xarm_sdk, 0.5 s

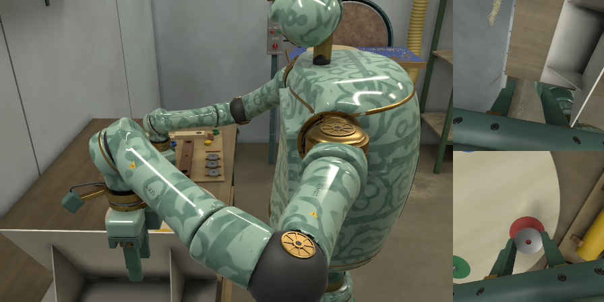R 490 -286 62, 0 0 -100, 65 -76 0, 42. L 380 371 296, -1 0 -100, 1 -100 0, 44. Base. Camera 194 898 769, 6 -89 -45, -100 -6 -2
right.set_servo_cartesian([490.2, -286.3, 61.9, 179.9, -0.2, 40.3])
right.set_gripper_position(322)
left.set_servo_cartesian([380.0, 371.1, 296.3, -179.7, 0.5, 0.7])
left.set_gripper_position(340)
base.move(0.0, 0.0, 0.0)

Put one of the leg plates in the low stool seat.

right.set_servo_cartesian([491.1, -284.3, 60.9, 179.9, -0.2, 40.7])
right.set_gripper_position(243)
left.set_servo_cartesian([379.8, 370.8, 296.5, -179.7, 0.5, 0.7])
base.move(0.0, -0.2, 0.0)
